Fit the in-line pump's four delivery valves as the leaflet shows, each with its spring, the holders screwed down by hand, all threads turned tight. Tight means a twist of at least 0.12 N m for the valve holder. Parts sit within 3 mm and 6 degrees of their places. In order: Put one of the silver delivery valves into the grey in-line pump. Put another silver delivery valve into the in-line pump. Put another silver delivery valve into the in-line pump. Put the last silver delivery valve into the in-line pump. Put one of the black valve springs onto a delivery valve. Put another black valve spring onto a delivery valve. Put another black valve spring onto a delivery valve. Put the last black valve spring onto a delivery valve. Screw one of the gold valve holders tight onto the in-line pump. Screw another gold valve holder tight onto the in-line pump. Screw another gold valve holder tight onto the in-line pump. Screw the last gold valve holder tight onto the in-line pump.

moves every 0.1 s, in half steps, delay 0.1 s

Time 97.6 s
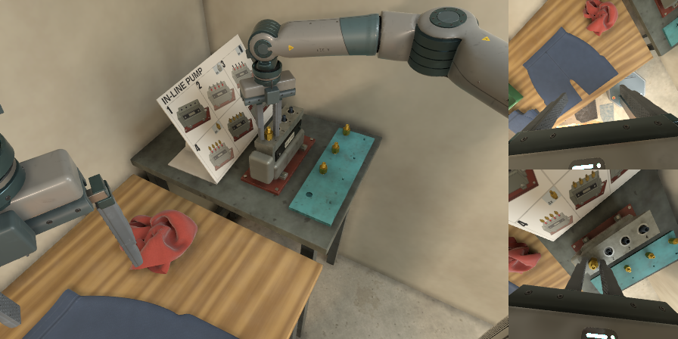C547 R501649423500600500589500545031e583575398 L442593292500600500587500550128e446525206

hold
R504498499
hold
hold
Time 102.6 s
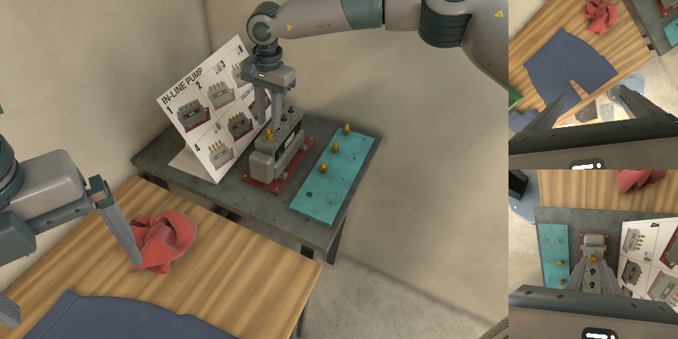C547 R502639423500600500414500551033e581557393 L442593292500600500587500550128e446525206

R575500496500346500500
R582524496500346500500e582514539
R582538496500346500500e580522537
R579548495499346498500e575532533
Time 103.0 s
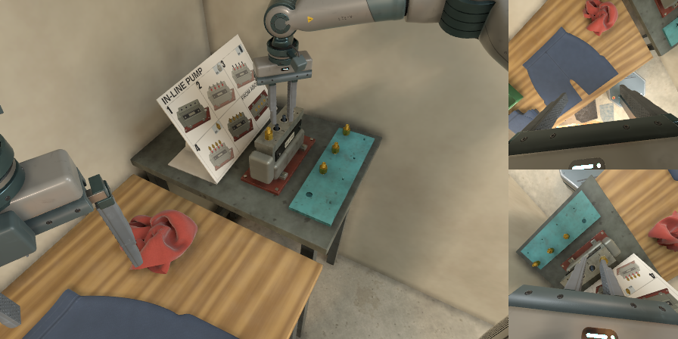C547 R512637423500600501405500470033e593556399 L442593292500600500587500550128e446525206

R576552495499346498500e571540532
R574556495499346498500e569544528
R572560496498346501500e568546527
R569564496498348501500
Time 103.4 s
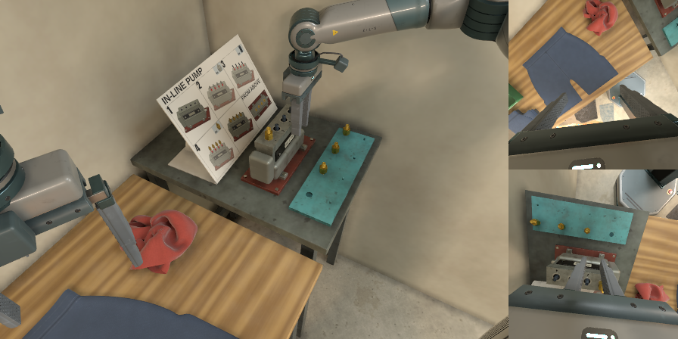C547 R524645422500600501459501409033e606561404 L442593292500600500587500550128e446525206

R566566495500348500500
R561570494500346500500
R554574495500346500500
R549578496499346498500e533554510
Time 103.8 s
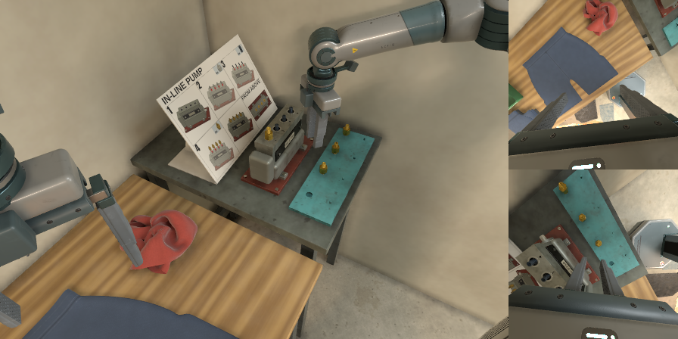C547 R535657421500600500550500414033e618571408 L442593292500600500587500550128e446525206

R542582496500350500500e526552508
R532584499500366500500
R522586499500388500500
R513578498500424500500
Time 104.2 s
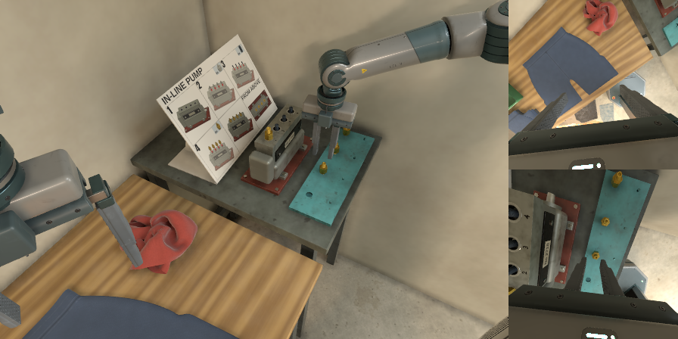C547 R540669421500600500595500467033e622577409 L442593292500600500587500550128e446525206

R506566498
R503548498
R502530499
R504518499
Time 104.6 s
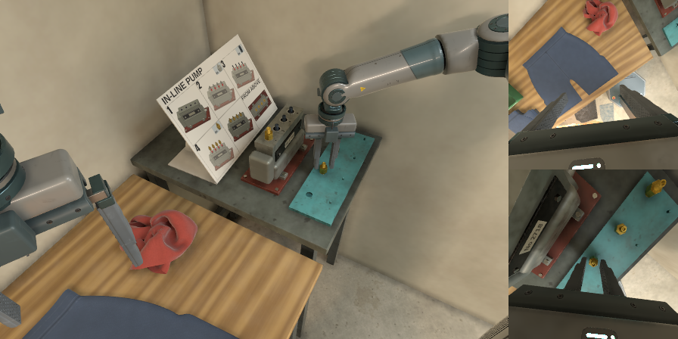C547 R542680421500600500600500499033e621584409 L442593292500600500587500550128e446525206

hold
hold
R502500499
R502500499
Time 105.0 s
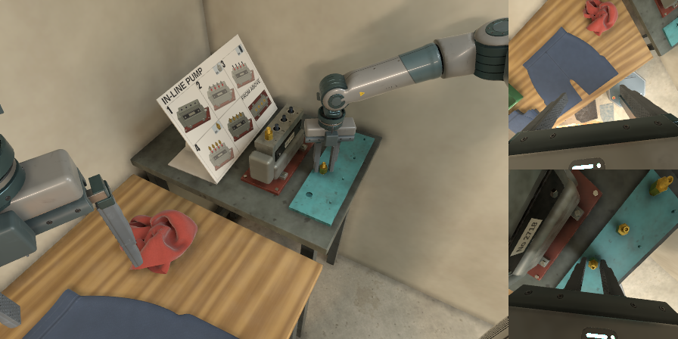C547 R542683421500600500600500500033e621586409 L442593292500600500587500550128e446525206

hold
hold
R502498499500500500467
hold
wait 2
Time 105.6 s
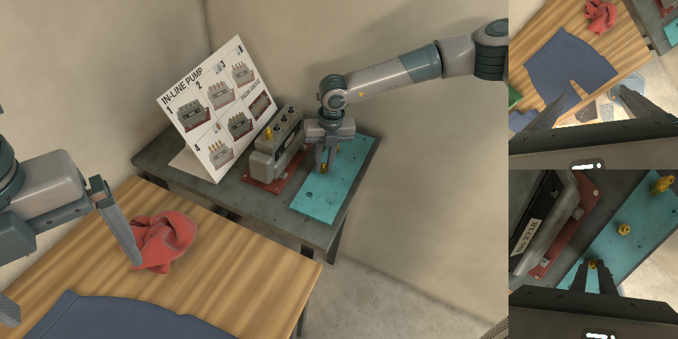C547 R542683421500600500600500500021e621586409 L442593292500600500587500550128e446525206

R503496500
R504480499
R500458500
R490424503
R474396509
R454380515
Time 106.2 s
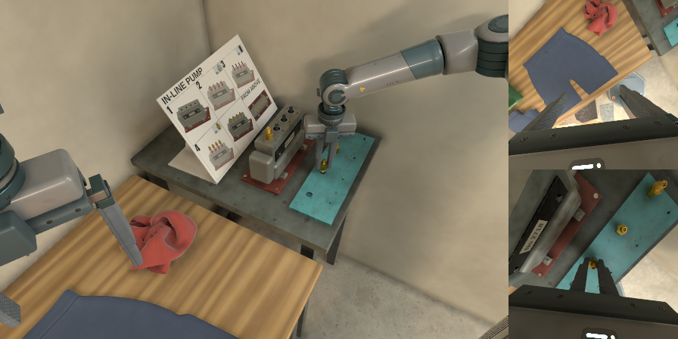C547 R541676421500600500600500500021e621581409 L442593292500600500587500550128e446525206

R437376520
R424380525e421442482
R414384529e412448476
R408390531
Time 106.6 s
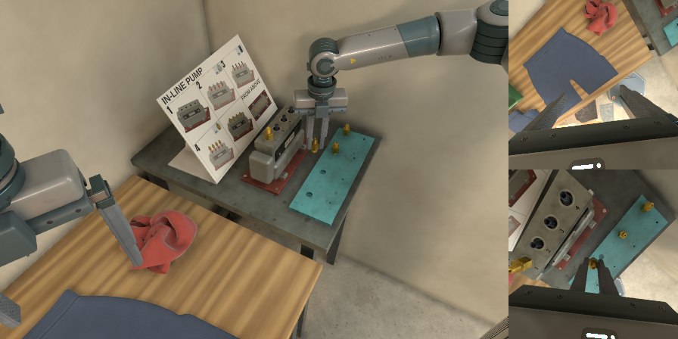C547 R530657425500600499600500500021e611572407 L442593292500600500587500550128e446525206

R404398532
R404416532
R412438529
R433470520503502500500
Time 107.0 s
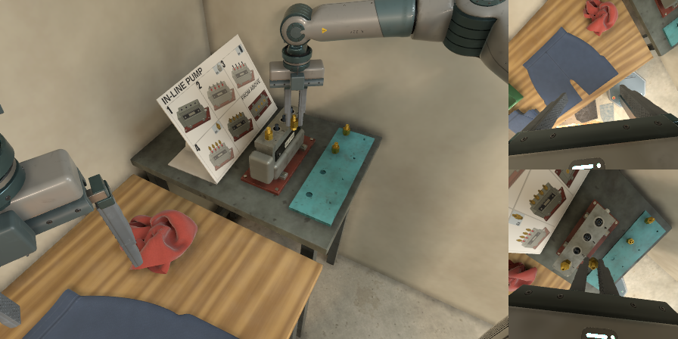C547 R515642430500600499600500500021e593568401 L442593292500600500587500550128e446525206

R455496514
R479512508
R494514505
R500510500
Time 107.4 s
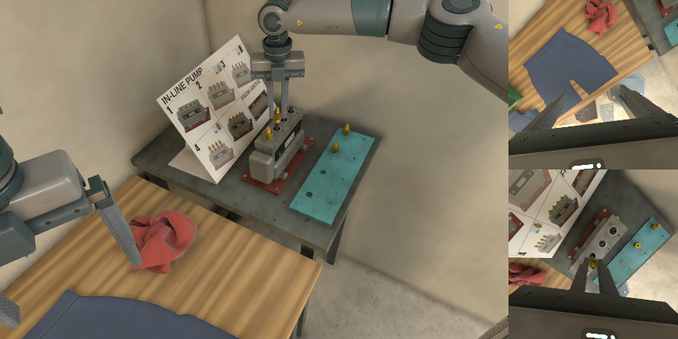C547 R507641433501600500600499499021e585569398 L442593292500600500587500550128e446525206

R502506499
R503502498
hold
hold
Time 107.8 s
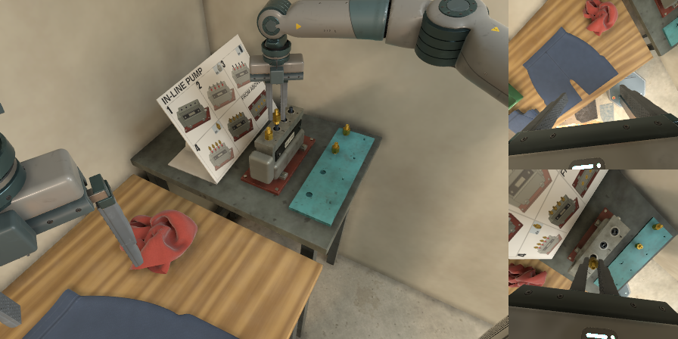C547 R507642433500600500600500499021e585570398 L442593292500600500587500550128e446525206

hold
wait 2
R503504498
R503512498
R504522499
